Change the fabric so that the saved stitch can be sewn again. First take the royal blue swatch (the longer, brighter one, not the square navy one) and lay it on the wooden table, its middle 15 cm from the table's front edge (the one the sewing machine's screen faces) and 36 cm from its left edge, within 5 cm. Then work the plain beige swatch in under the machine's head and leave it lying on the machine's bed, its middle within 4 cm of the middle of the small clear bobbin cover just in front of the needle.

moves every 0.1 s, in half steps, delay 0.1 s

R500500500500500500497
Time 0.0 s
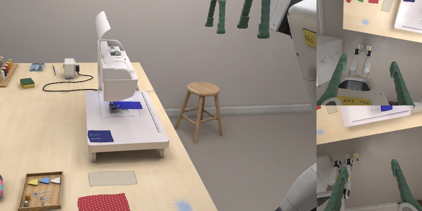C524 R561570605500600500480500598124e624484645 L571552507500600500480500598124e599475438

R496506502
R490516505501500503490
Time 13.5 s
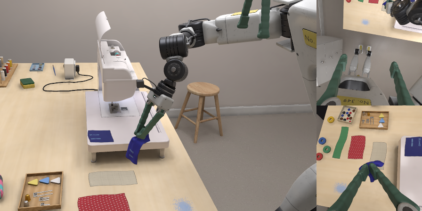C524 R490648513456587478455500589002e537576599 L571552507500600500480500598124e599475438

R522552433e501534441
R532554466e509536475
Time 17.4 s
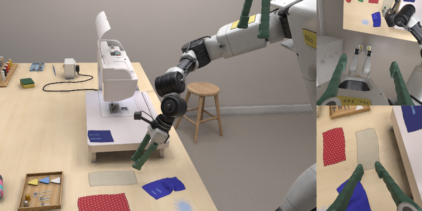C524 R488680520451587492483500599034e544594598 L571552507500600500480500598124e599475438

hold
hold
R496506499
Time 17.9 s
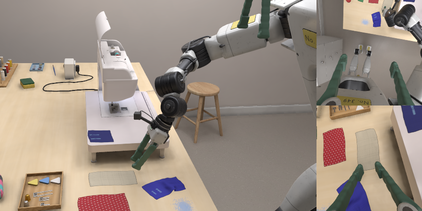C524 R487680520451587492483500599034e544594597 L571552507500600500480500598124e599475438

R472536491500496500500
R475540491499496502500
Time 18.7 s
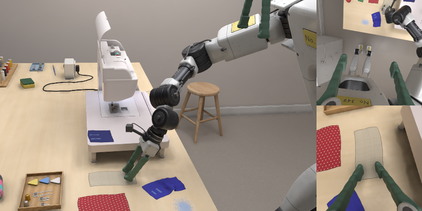C524 R481691518451586490480500598034e544597593 L572552507500600500480500598124e599475438

R503508499500500500490
R503508499501500498490
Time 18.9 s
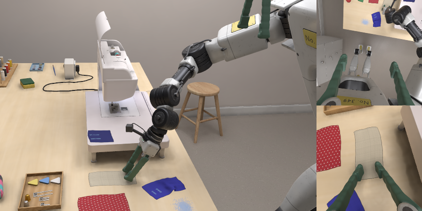C524 R481691518451586490480500598034e544597593 L572552507500600500480500598124e599475438

R502506501501500498490
R502506501500500500490
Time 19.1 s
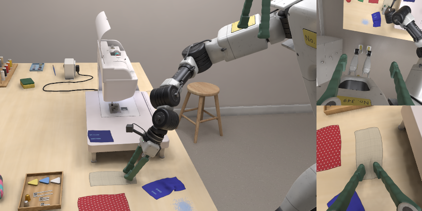C524 R481691518451586490480500598024e544597593 L572552507500600500480500598124e599475438

R501506503500500500492
R501504503500500500493
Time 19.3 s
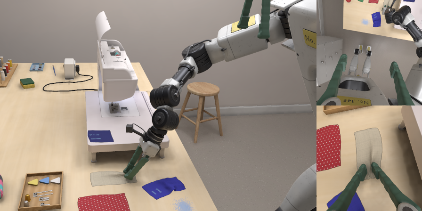C524 R481691518451586490480500598014e544597593 L571552507500600500480500598124e599475438

R500504500
R500502500500500500495
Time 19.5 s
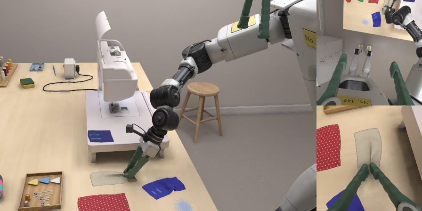C524 R481692518451586490480500598005e544597593 L571552507500600500480500598124e599475438

hold
hold
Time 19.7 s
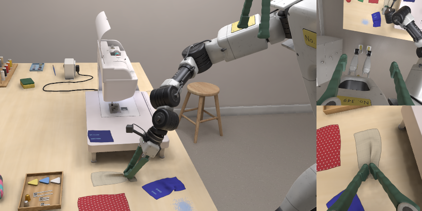C524 R481692518451586490480500598001e544597593 L571552507500600500480500598124e599475438

hold
hold
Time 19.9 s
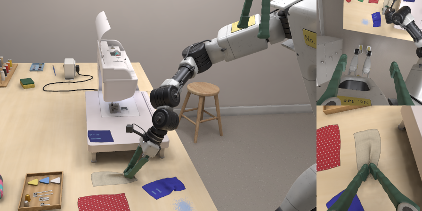C524 R481692518451586490480500598001e544597593 L571552507500600500480500598124e599475438

hold
R501492498
R498480499
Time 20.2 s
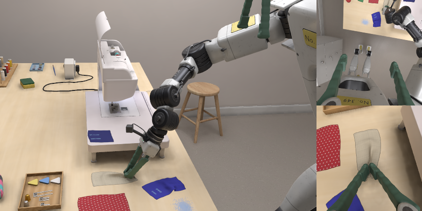C524 R481692518451586490480500598001e544597593 L571552507500600500480500598124e599475438

R492458497
R489436498499500502500
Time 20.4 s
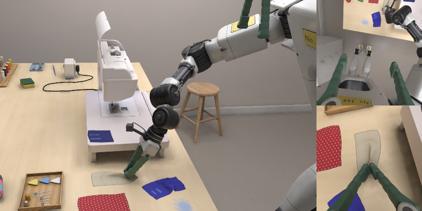C524 R481691518451586490480500598001e544597594 L571552507500600500480500598124e599475438

R487418498e485464509
R487408498501500503500e481456504
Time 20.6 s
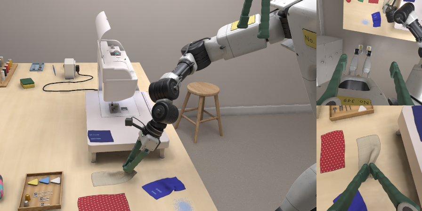C524 R479683518450586489480500598001e543594595 L571552507500600500480500598124e599475438

R485400497501500503500e482454502
R484402502501500503500e484456502
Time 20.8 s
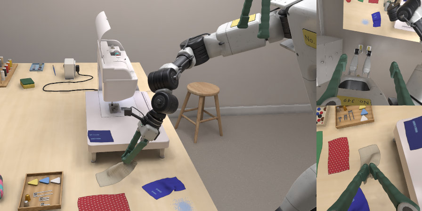C524 R478675518449586489480501598001e541589596 L571552507500600500480500598124e599475438

R482402510499500504500e484454506
R481404518e487452513
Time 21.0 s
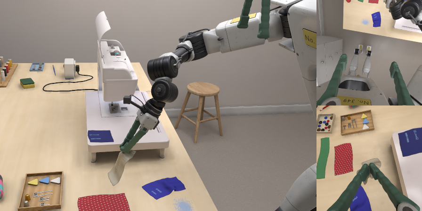C524 R476662518448585489479500598001e539585596 L571552507500600500480500598124e599475438

R478408531501502503500e491454521
R475412539499502504500e495454526
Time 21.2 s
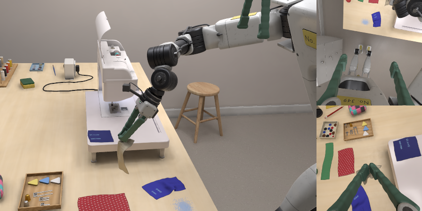C524 R475654519447584489479500598001e538580598 L571552507500600500480500598124e599475438

R478430541501500503500e498456532
R480442537501500503500e498448532
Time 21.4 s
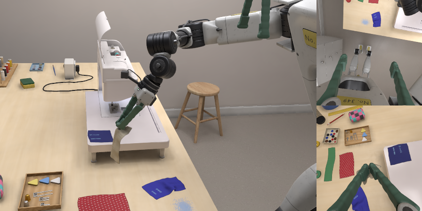C524 R472643523445583489480500598001e538575601 L571552507500600500480500598124e599475438

R486462529e499460523
R491478518e500480514
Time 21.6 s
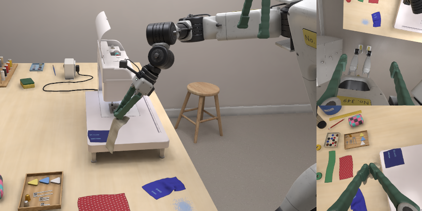C524 R470636527444582488480500598001e537569605 L571552507500600500480500598124e599475438

R496490507
hold
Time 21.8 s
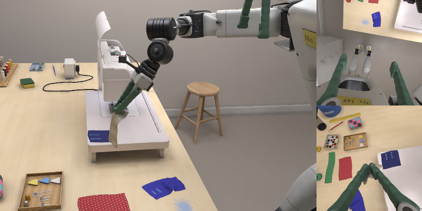C524 R469632530444582489480500598001e537567607 L571552507500600500480500598124e599475438

R500500500
hold
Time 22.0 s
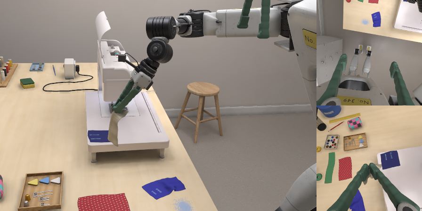C524 R468631530444582489480500598001e537566607 L571552507500600500480500598124e599475438

hold
R498500511
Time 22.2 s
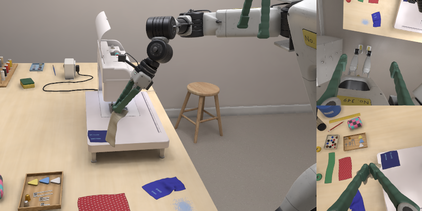C524 R468631530444582489480500598001e537566607 L571552507500600500480500598124e599475438

R492500523
R485500545
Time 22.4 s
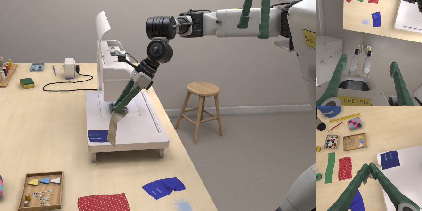C524 R468631531444582489480500598001e538566607 L571552507500600500480500598124e599475438

R480502568
R475502586
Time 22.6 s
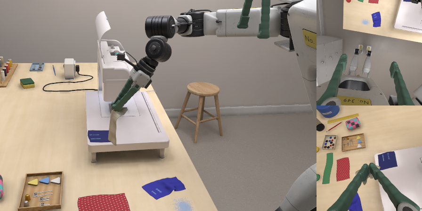C524 R467631536444582489480499598001e539566611 L571552507500600500480500598124e599475438

R471500596e533494570
R470498600e536490566
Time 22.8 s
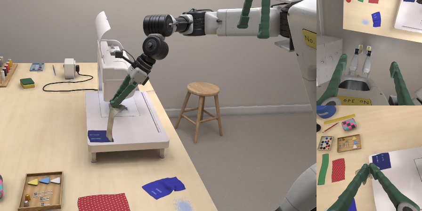C524 R464632545444582489480500598001e542567617 L571552507500600500480500598124e599475438

R470498600e536492562
R472504598e535494556
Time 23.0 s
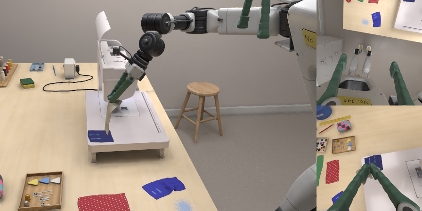C524 R461632553444582489480500598001e546565624 L571552507500600500480500598124e599475438

R478510596
R501528575499500502500
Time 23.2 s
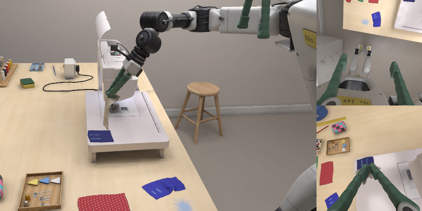C524 R458632564444582489480500598001e549565630 L571552507500600500480500598124e599475438

R528550549
R545562527
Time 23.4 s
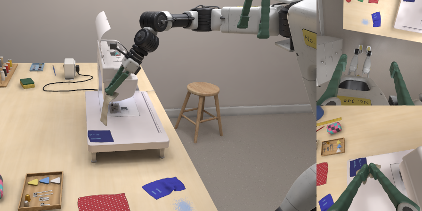C524 R457634576444582488480500598001e553566636 L571552507500600500480500598124e599475438

R551562514
R551564509
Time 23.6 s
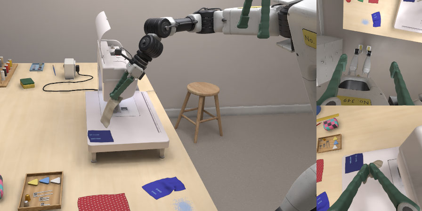C524 R461641579444582488480500598001e557569640 L571552507500600500480500598124e599475438

R551564509
R551564509e530512524
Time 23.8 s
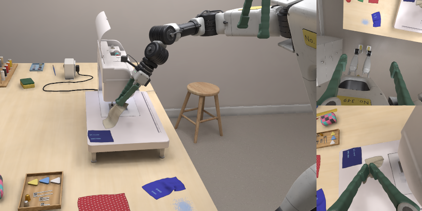C524 R466646580444582488480500598001e561571643 L571552507500600500480500598124e599475438

R550562511e527512520
R547556509
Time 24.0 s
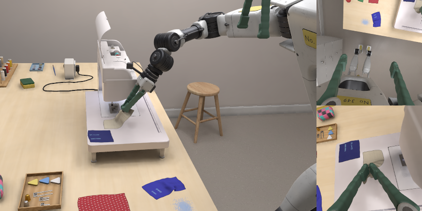C524 R471654581444582489480500598001e564573646 L571552507500600500480500598124e599475438

R544550510
R537538505
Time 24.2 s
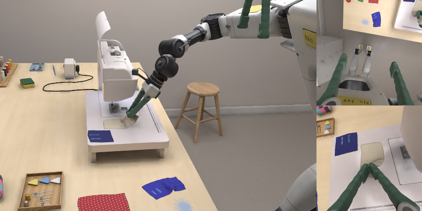C524 R478662583444582489480500598001e567575648 L571552507500600500480500598124e599475438

R532532506
R523524505
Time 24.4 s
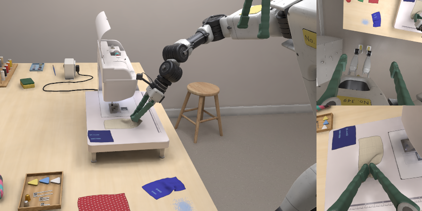C524 R482666583444582488480500598001e570576649 L571552507500600500480500598124e599475438

R517516504500500500540
R513510502501500498540
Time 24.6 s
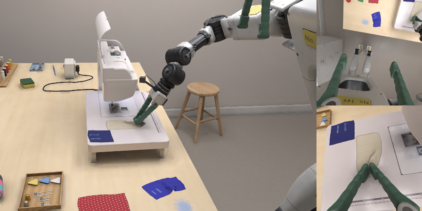C524 R485669584443582488480500598001e571577650 L571552507500600500480500598124e599475438

R509506501501500498540
R509506504500500500538
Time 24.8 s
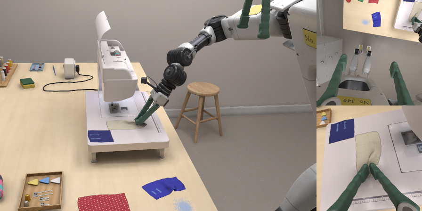C524 R486669584443582489480500598007e572577651 L571552507500600500480500598124e599475438

R510508507
hold
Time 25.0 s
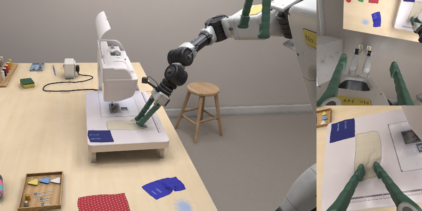C524 R487669584443582489480500598025e573577651 L572552507500600500480500598124e599475438

R504510501
hold
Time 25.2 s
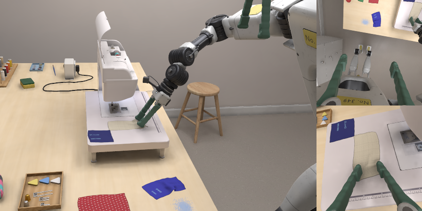C524 R488669584443581488480500598044e573577652 L572552507500600500480500598124e599475438

hold
hold
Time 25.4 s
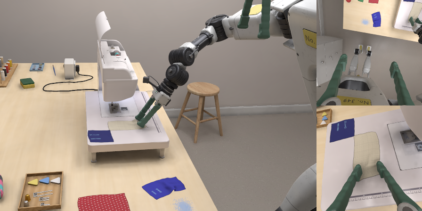C524 R488669584443581489480500598044e573577652 L572552507500600500480500598124e599475438

hold
R502508508
R501504517
R496504531501504498500
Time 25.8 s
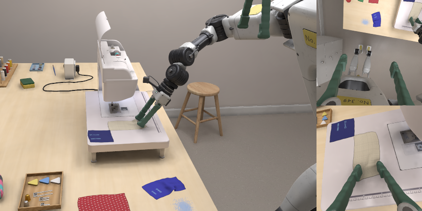C524 R488669585443581488480500598044e574576652 L572552507500600500480500598124e599475438

R492504542501506498500
R491504551501506498500
